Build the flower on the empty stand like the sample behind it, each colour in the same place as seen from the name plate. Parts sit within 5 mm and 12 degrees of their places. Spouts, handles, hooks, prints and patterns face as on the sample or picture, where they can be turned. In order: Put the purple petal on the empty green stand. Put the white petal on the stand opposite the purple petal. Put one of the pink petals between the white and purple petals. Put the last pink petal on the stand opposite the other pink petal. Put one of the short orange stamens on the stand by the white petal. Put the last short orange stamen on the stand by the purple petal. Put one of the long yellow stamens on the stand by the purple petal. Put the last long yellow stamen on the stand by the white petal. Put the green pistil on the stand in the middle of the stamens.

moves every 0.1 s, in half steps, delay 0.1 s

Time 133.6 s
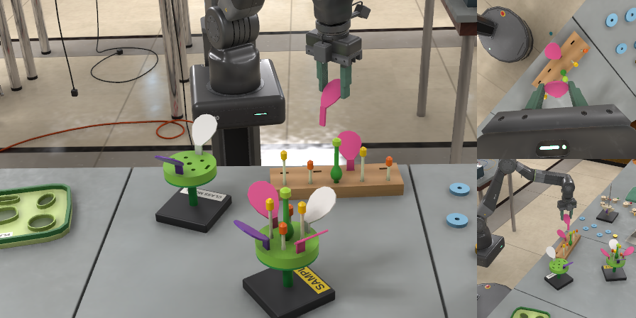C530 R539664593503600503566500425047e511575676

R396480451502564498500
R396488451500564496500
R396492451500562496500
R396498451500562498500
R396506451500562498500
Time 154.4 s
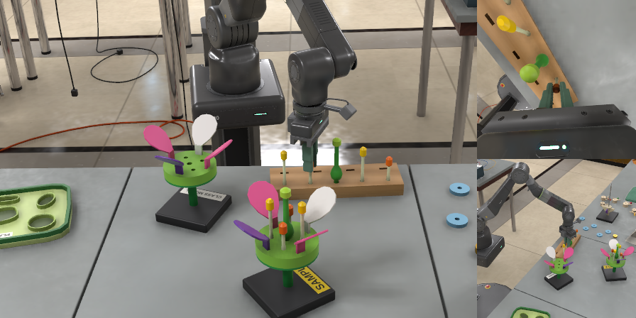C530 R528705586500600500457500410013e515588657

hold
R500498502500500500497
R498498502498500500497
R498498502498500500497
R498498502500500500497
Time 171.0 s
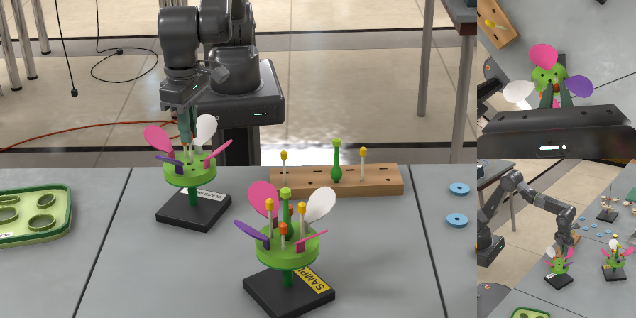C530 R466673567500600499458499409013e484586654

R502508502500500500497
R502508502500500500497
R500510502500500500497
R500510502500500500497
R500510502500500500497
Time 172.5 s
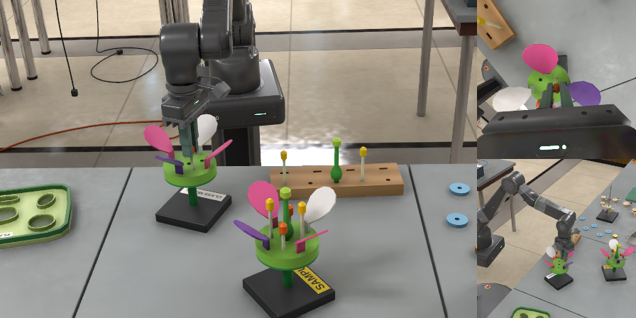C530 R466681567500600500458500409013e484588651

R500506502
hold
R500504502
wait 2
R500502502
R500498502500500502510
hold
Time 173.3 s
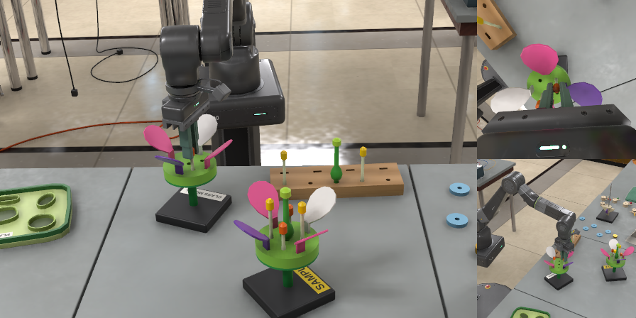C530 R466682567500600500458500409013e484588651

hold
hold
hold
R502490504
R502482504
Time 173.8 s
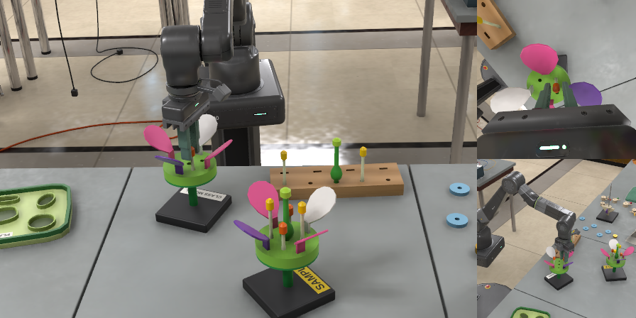C530 R466682567499600500458499409023e484588651

R500468502
R504460502
R520456509
R539456517500500500503
R567464530
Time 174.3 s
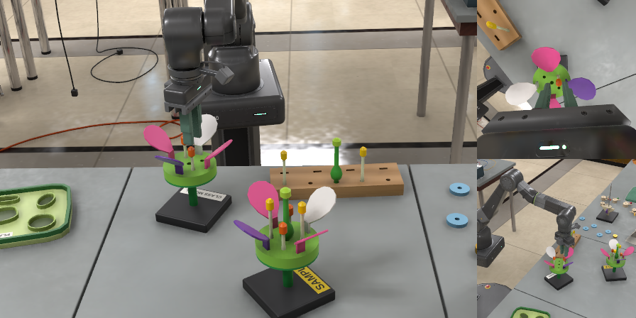C530 R469672568499600500458499409023e485586654

R587478537
R599494541
R601506543500500498500
R601518541
R597530539
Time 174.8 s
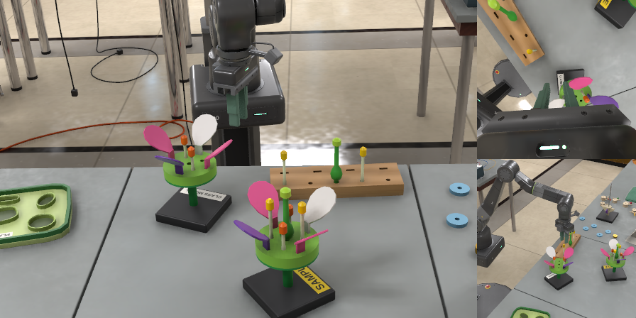C530 R494670578500600499458499409026e495578664

R587544537
R573554532
R549558522
R526554513
R510542506
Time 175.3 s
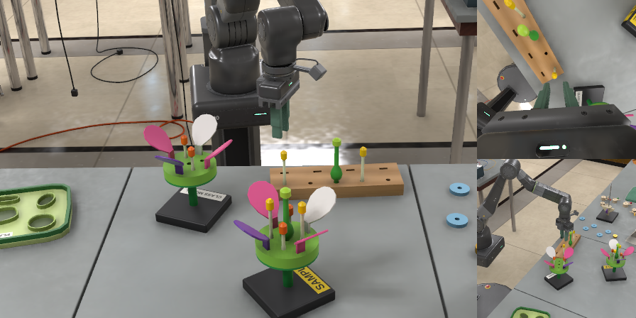C530 R513684586499600500458499409026e504578667

R502528504
R498514502
R498506502
hold
hold
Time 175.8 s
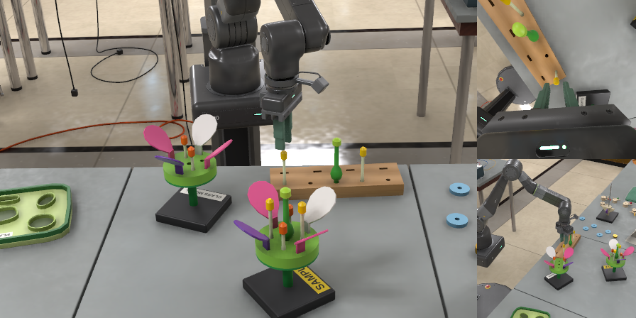C530 R514690586500600500458500409026e506580664

R500498500500502500500
hold
R498498502
R498502502
R500518502
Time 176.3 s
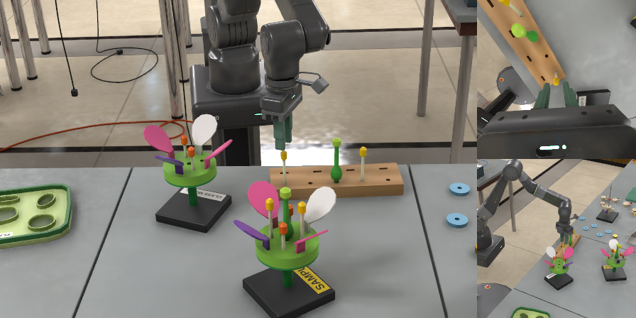C530 R514690586500600500457500410026e506580664

R500534502
R500536500
R500530502
R500516502
hold
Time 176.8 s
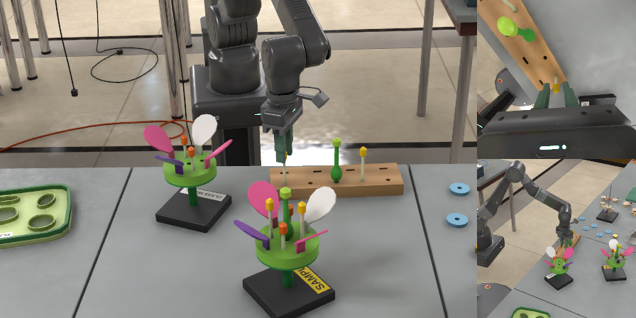C530 R514698586500600500457500410026e507583660

hold
R498498502500500500485
R498500502
hold
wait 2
R500498502500500500497
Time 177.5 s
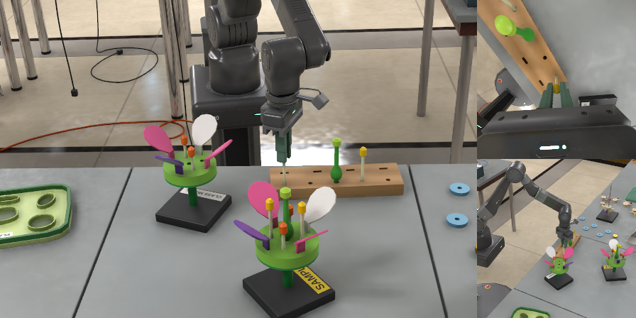C530 R514698586500600500457500410013e507584660

R500498502500500500497
R500498502500500500497
R498498502500500500497
R498498502500500500497
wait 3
R500500502
hold
hold
R500492502
R500484502
R500472502
R498460502
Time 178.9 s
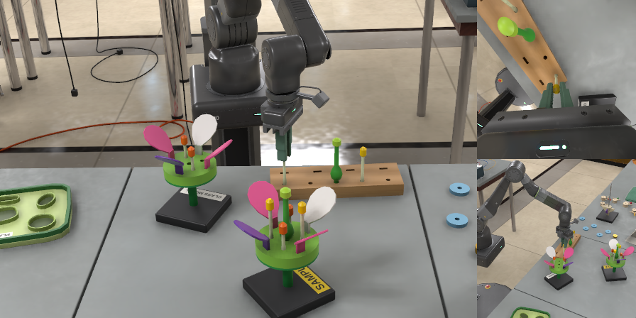C530 R514697586500600500457500410013e507583661

R488440500
R476424495
R456410491
R436404486
R419410481
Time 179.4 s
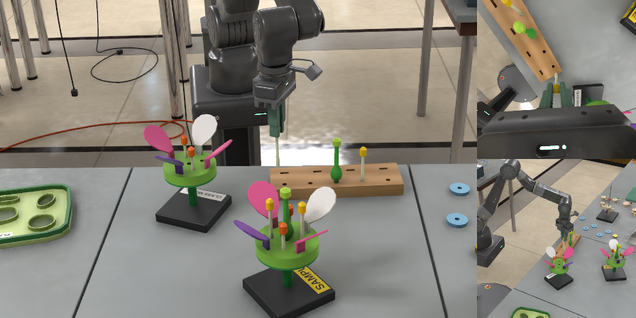C530 R509679585500600500457500410013e502578667

R411418477
R403428475
R397436475498500502500
R393450474
R391466474
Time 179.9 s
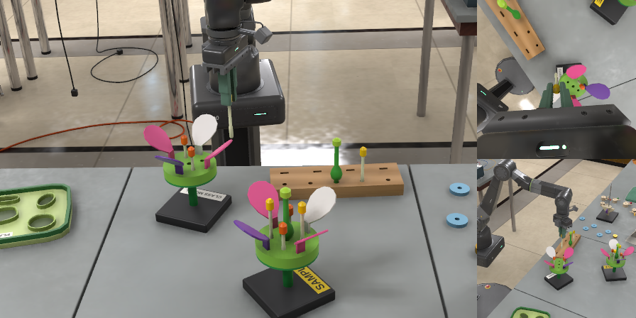C530 R484657578500600500457499410013e491576668

R397494475
R413520479
R444542486
R472554495
R490546500
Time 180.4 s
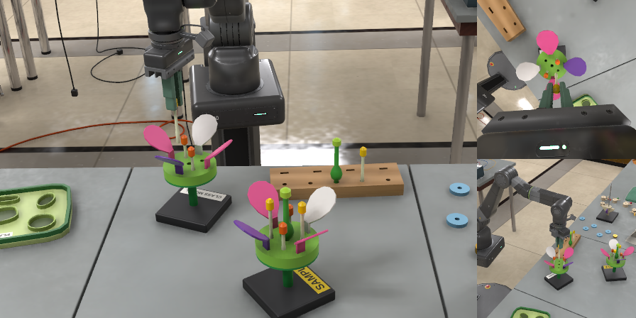C530 R459658571500600499457499410013e482581660

R498530502
R502516502
R502506502
hold
hold
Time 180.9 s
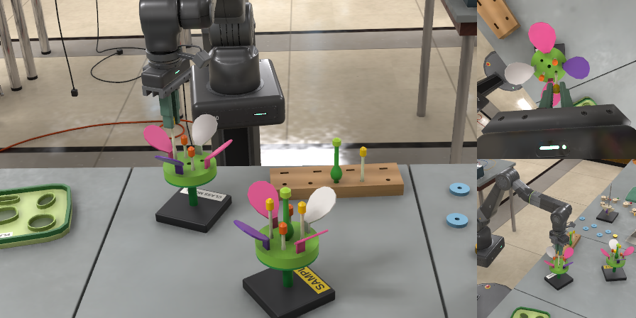C530 R458666571499600499457499410013e481583658

hold
hold
hold
R502498502
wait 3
R502500502
R502504502
R500508502
R500510504
R500510504
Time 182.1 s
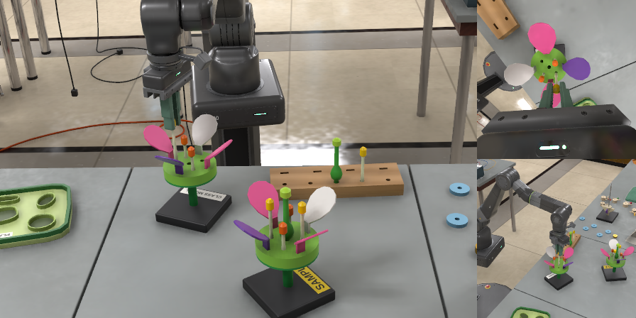C530 R458667571499600499457499410013e481583657

R502508502
R502508502
R500510502
R500510502
R500508502
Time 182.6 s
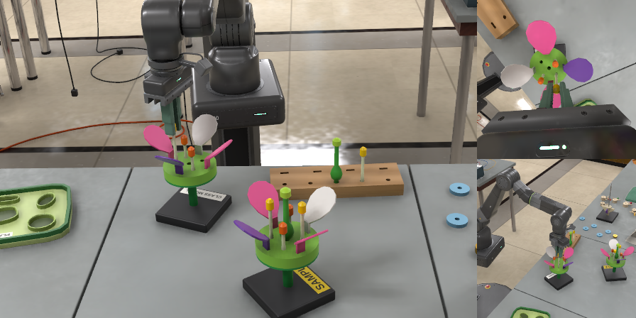C530 R458671571499600499457499410013e481584657

R502506502
R502508502
R502508502
R500508502
R500508502
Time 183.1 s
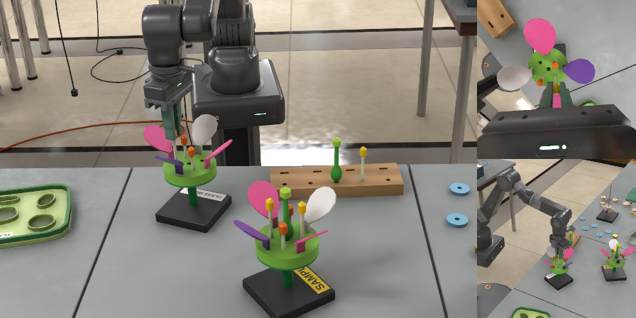C530 R458673571499600499457499410013e481584656

R500510502
R502510502
R502508502
R502506502
hold
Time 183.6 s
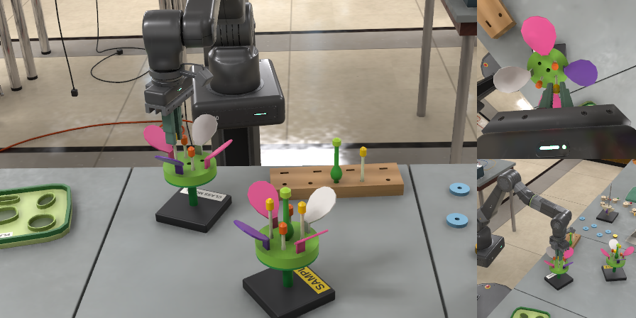C530 R458675571499600499457499410013e481585655

R500504502
hold
hold
R500502502
R500500502500500500510
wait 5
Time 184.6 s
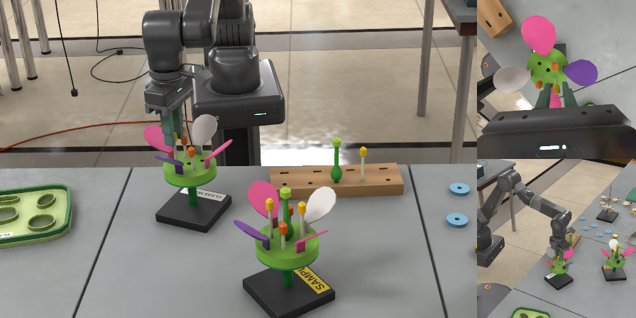C530 R458676571499600499457499410023e481585655

R502494504
R502488504
R502482502
R500470502
R504462502
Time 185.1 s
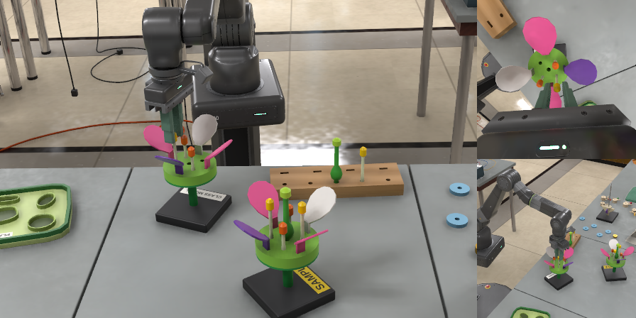C530 R458674571499600499457499410023e481584656

R524466507
R552476510500498500503
R580488513
R602496515
R613502518
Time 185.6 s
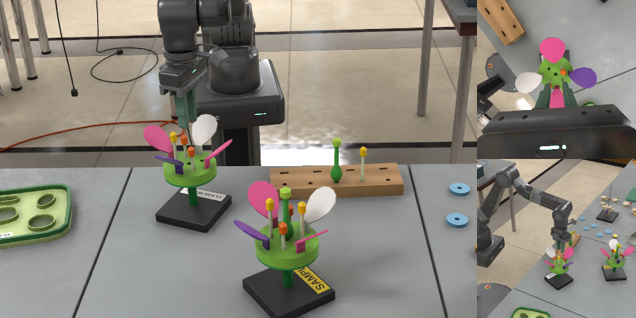C530 R468667572499600499458499409023e486581660

R617506520
R617508520
R615512520500502498500
R615514518
R615516518
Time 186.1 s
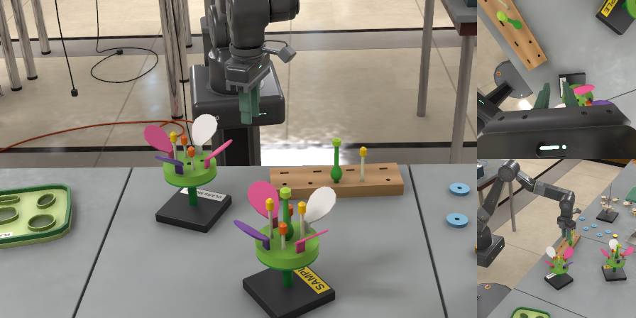C530 R500669577499600499457499410026e499579665

R615520518
R615522518
R613524518
R611526520
R607532520
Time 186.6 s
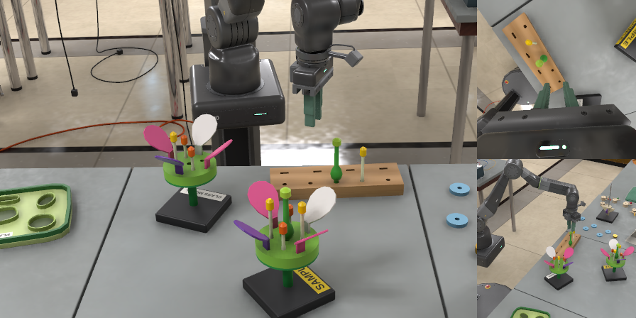C530 R533675582499600499457499410026e512581666

R599536517
R576542513
R550542508500500498500
R522534505
R504524502
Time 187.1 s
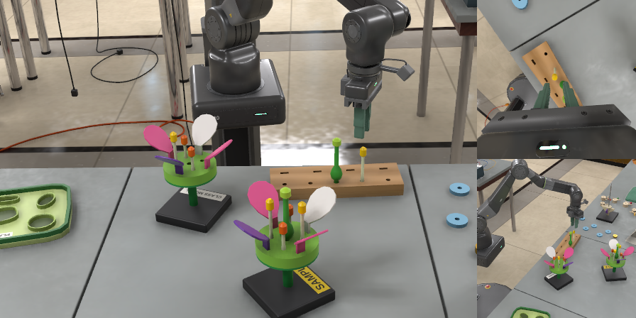C530 R556686586499600500457499410026e525587664

R498514502
R498506502
hold
hold
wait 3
R494498502
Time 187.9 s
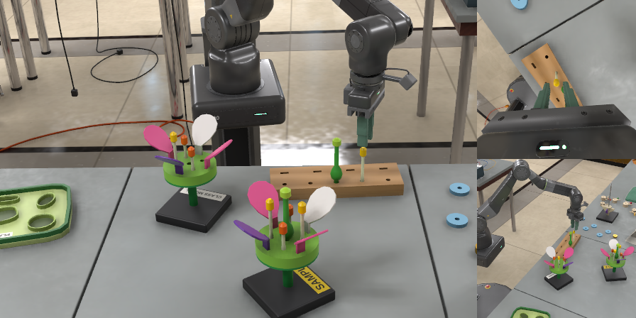C530 R557690586500600500457500410026e526589663

hold
hold
hold
R496516504
R496534504
R496538504
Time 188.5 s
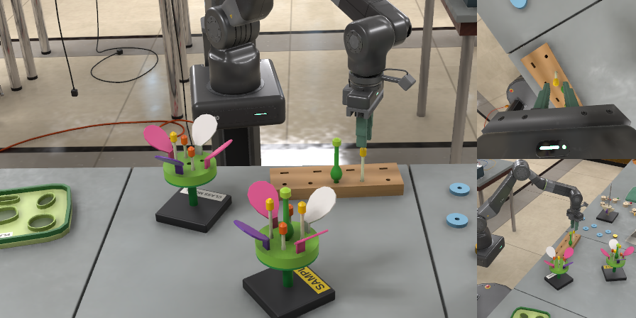C530 R557691586500600500457499410026e526589662

R498530504
R498514502
hold
R498498502
R498500502500500500485
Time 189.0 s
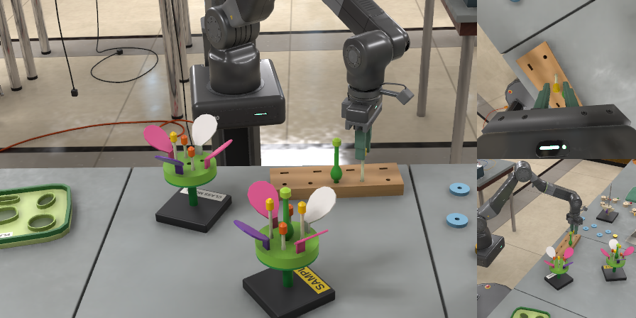C530 R556698586500600500457500410026e527591660

hold
hold
hold
hold
R498498502500500500497
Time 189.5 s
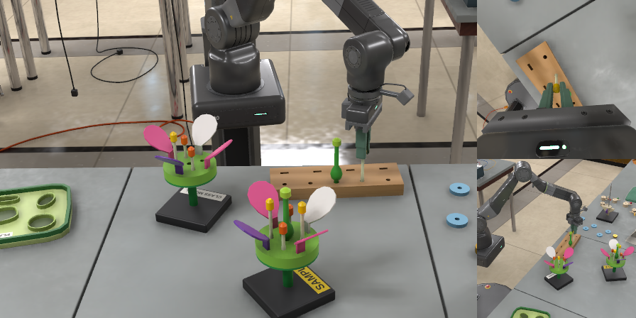C530 R556698586500600500457500410013e527591660

hold
R498498502500500500497
R498498502500500500497
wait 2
R498492502
R498482502
R498470502
R498458500
R494436500
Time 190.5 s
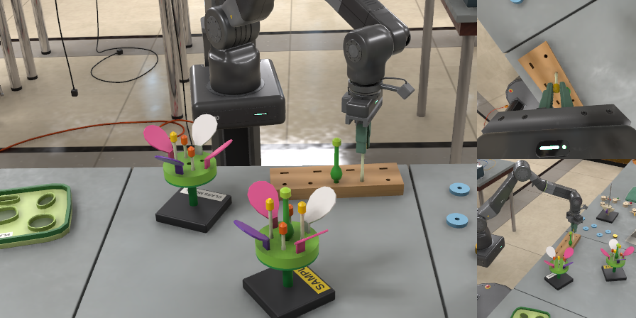C530 R556694586499600500457500410013e527590661

R486416502
R472396499
R458384497
R442384494
R430390494
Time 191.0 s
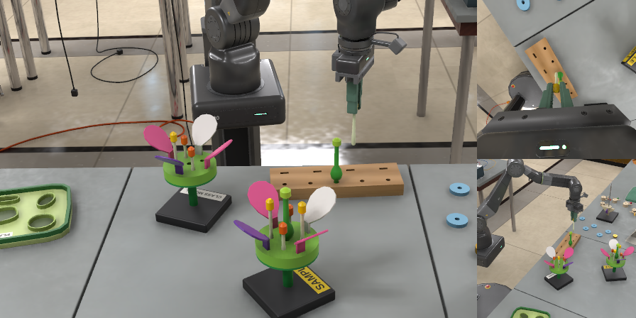C530 R549667585500600500457499410013e520582668

R416400493
R406410491
R396424489
R388436488
R380448488
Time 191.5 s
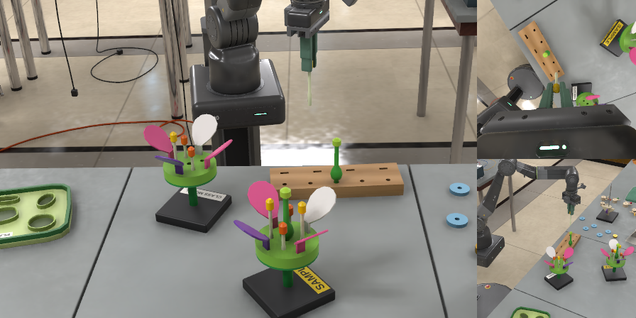C530 R524643582500600500457500410013e507576673

R376464488
R374482488
R374500488
R378524488
R386548488
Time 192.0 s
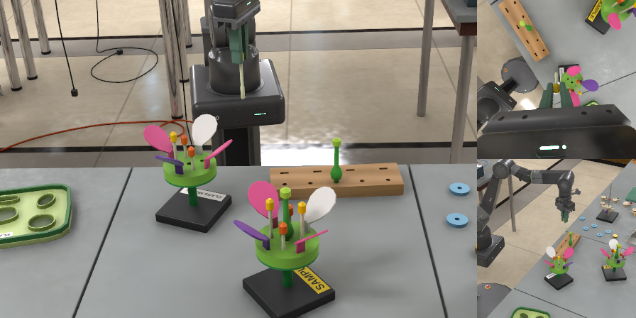C530 R490637578500600500457500410013e495574671

R406574491
R430592494
R460592499
R482578501
R496552502
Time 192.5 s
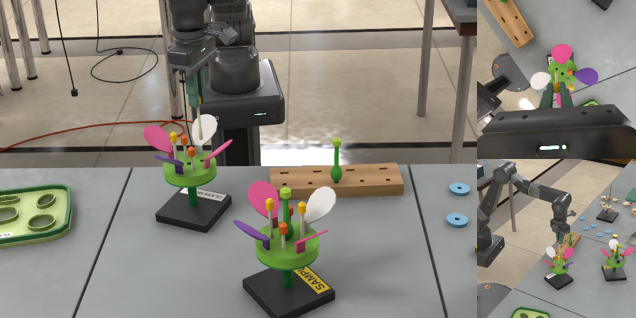C530 R470660575500600500457500410013e486578665

R500530502
R500514502
R500506502
hold
hold
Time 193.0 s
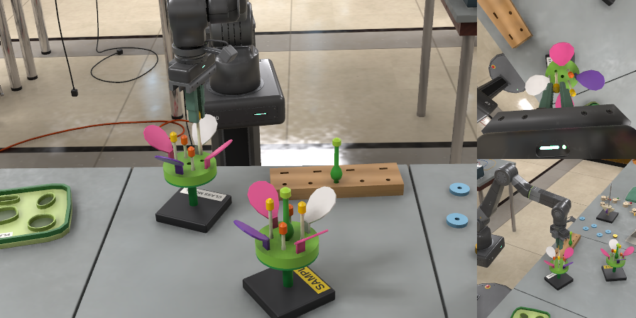C530 R470666575500600500457500410013e486579662

hold
hold
R502498502
R504498502
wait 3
R500500504
R500504504
R500508502
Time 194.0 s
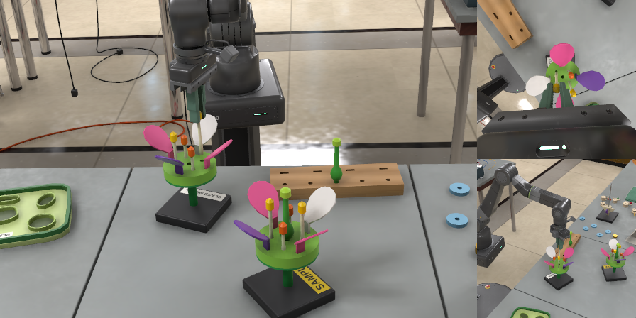C530 R470666575500600500457500410013e486579663

R500510502
R500510502
R502510504
R502510504
R500508502
